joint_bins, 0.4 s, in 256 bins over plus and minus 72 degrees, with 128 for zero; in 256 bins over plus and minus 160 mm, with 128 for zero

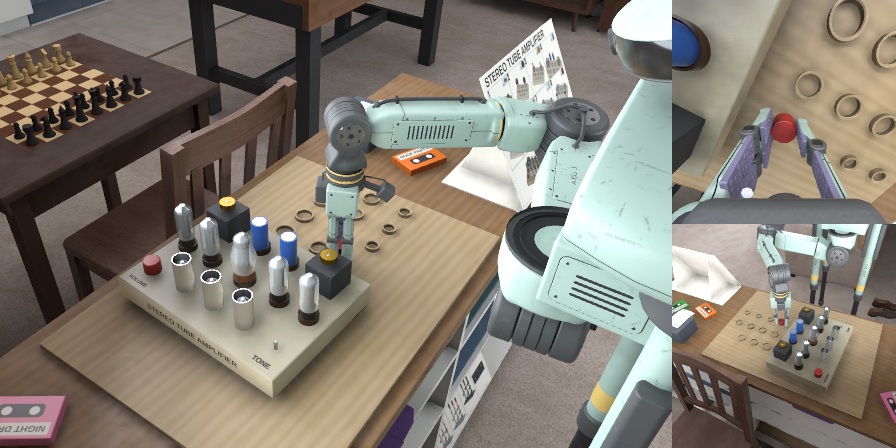R joints 83 97 -83 123 99 -92 15, 599 -141 59, 0 0 -100, 44 -90 0, 28. Torso joints 602. Base. Camera 170 595 785, 40 -67 -62, -84 -54 4

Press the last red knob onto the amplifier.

123 139 144 127 146 121 136 36 129 128 128 128
